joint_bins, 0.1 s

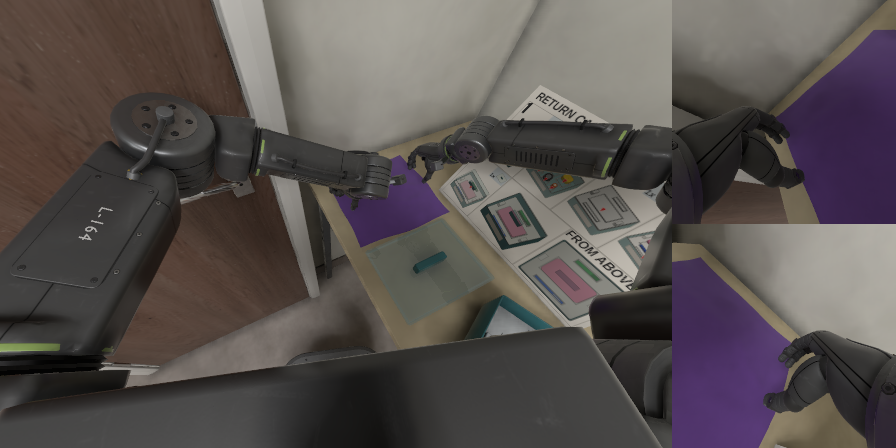R joints 98 60 -121 96 72 -30 30, 575 -300 865, 1 1 -100, 95 30 2, 46, tips 13 10 105, 20 69 106, 5 68 105, -8 33 56, -18 33 50. L joints 94 -4 -114 87 59 -81 118, 508 -89 865, 2 1 -100, -95 -31 -2, 46, tips 12 -10 105, 20 -68 106, 5 -69 105, -8 -34 56, -18 -33 50. Torso joints 691. Base. Camera 123 -11 1347, 54 -7 -84, -12 -99 0

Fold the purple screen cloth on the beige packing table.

124 128 130 127 124 129 131 146 128 128 128 128 128 128 128 128 128 128 128 128 128 128 128 123 128 129 126 124 127 126 145 128 128 128 128 128 128 128 128 128 128 128 128 128 128 128 128 128 128 128
